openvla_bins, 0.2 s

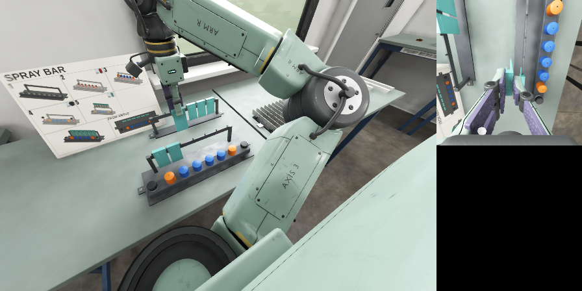R -122 -110 434, 0 66 75, 49 65 -57, 11. Base. Camera 452, 0 -67 -74

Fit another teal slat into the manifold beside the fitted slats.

137 152 126 128 128 128 0 128 128 128
